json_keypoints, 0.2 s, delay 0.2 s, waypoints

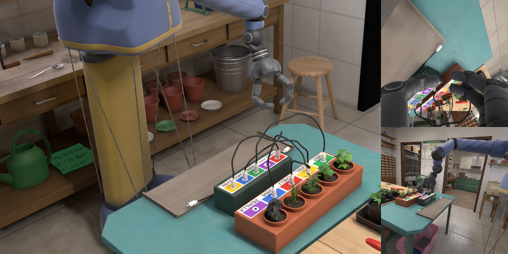R 777 -186 973, 46 -22 -86, 83 45 33, 21, tips 0 -23 159, 15 20 160, -15 21 160. Base. Camera 1501 -1843 1878, -49 73 -47, 85 52 -7
{"arm": {"points": [721.5, -159.4, 1076.6, 759.7, -195.1, 966.7, 793.6, -176.7, 980.1], "thumb": [0.0, -22.5, 158.7], "index": [15.2, 20.5, 159.8], "middle": [-15.2, 21.2, 160.5]}, "base": [0.0, 0.0, 0.000]}

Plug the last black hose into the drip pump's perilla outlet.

{"arm": {"points": [660.4, -255.1, 1070.7, 682.4, -276.2, 952.8, 719.3, -261.7, 964.3], "thumb": [0.0, -22.9, 158.0], "middle": [-15.2, 21.4, 160.6]}, "base": [0.0, -0.1, -0.001]}
